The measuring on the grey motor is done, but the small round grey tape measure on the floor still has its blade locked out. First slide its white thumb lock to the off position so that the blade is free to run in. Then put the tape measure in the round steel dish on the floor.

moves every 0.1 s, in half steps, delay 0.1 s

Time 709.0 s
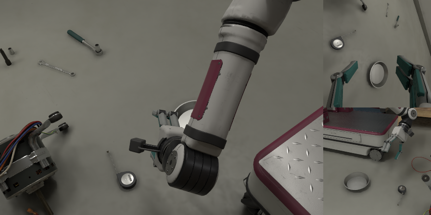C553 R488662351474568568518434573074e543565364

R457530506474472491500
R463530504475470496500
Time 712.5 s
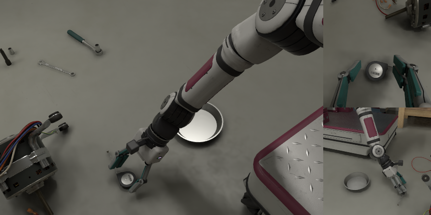C553 R464704347441574468441488580073e547585355

R498502501
hold
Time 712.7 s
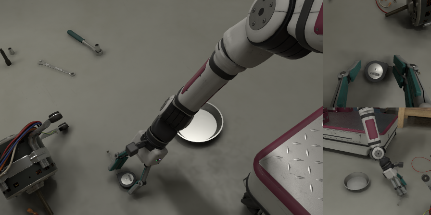C553 R464706347440574468442487580073e543585353

hold
R500496497500500500491
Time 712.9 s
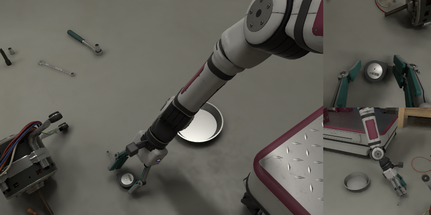C553 R464706347440574469442487580073e543585353

R500496500
hold
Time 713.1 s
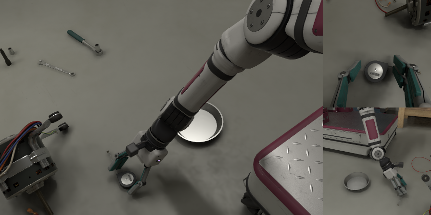C553 R464706347440574469442487580069e543585353

R500496500
hold
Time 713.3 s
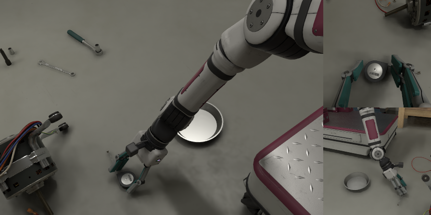C553 R464706347440574469442487580064e543585353

R500496500500500500482
hold
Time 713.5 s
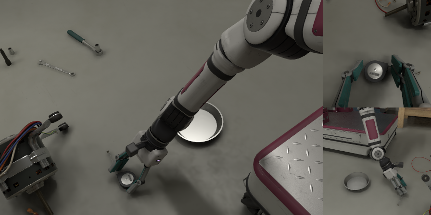C553 R464706347440574469442487580061e543585353

hold
hold
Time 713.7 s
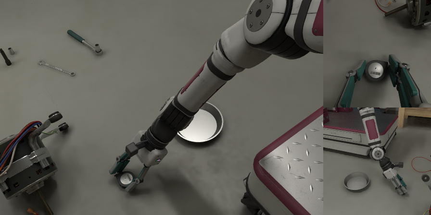C553 R464706347440574469442487580052e543585353

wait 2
R503476500500502500490
R506454505500504500500
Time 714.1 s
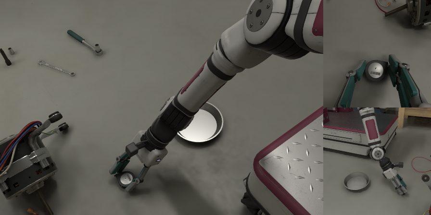C553 R464705347440574469442487580052e544584355

R521432522498514501500
R538420537498524501500
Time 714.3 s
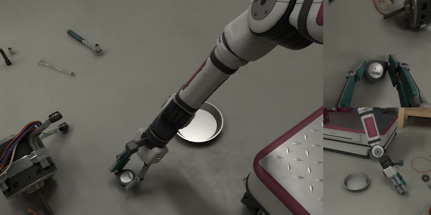C553 R464701348440574470443487581052e546581357

R556432556498528501500
R569454564498526501500
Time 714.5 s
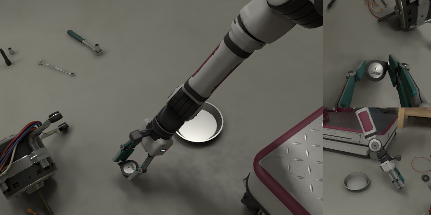C553 R468693352437574476451487586052e556575364

R578472572501528502500
R579486574500528500500
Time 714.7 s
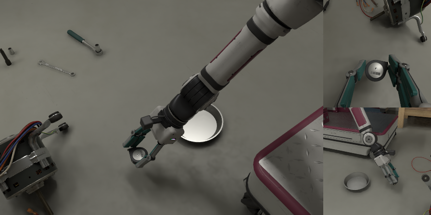C553 R476688358435574482460487591052e567572368

R580496575500528500500
R581502573500528500500
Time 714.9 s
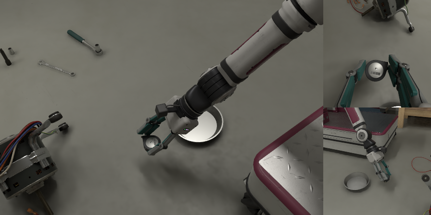C553 R487687369433574491473487595052e584572369

R583508576500530500500
R580510575500528500500
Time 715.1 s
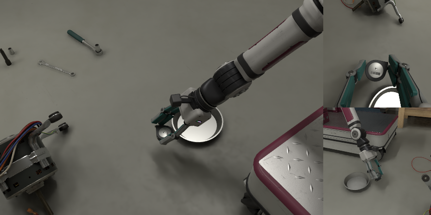C553 R494687375433574496481487597052e588573368

R576514569501526502500
R573518566500526500500
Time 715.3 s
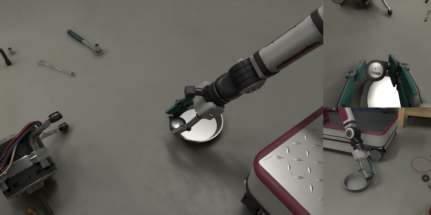C553 R502689383432574503491487599052e596575366

R553516548500520500500
R534510530500514500500
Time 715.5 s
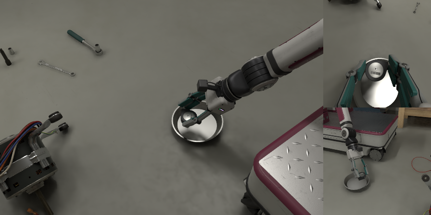C553 R511691390433573510501487599052e601577364

R515502514
hold
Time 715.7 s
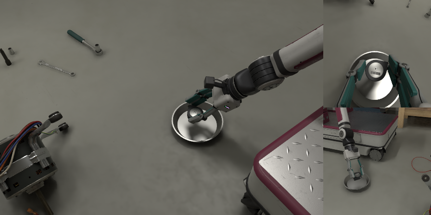C553 R515693394433573513506487599052e604578362

hold
hold
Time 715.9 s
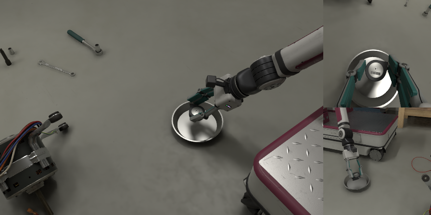C553 R515693395434573514507487599052e604578362

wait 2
R499498498
hold
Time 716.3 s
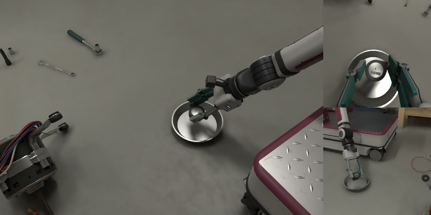C553 R515693394434573514507487599052e604578362

hold
hold
R500508500
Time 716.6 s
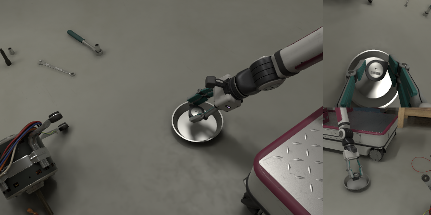C553 R515693394434573514507487599052e604578362

R503522500
R502532499
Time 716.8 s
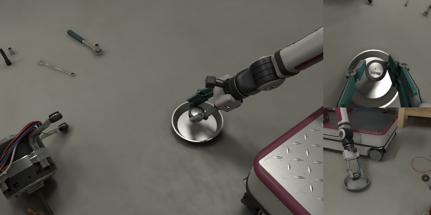C553 R515695394433573514507488599052e602580362

R503536500
R500538497e468524493
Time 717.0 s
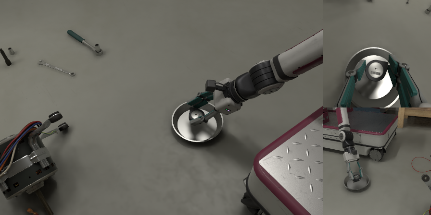C553 R515699394433573514507488599052e600583360

R503534500e460512502
R501522502e466504504
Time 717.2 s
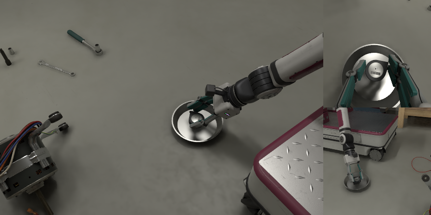C553 R515702394433573514507488599052e598584360

R501510502e478502503
Re488500501
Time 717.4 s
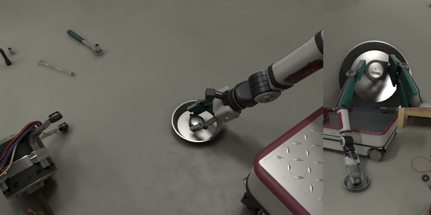C553 R515705394433573514507487599052e593585361

hold
hold
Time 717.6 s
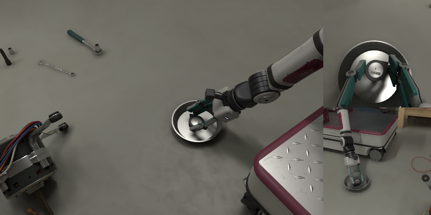C553 R515705394433573514507487599052e593585361

R502504499
hold
R500496500500500500500
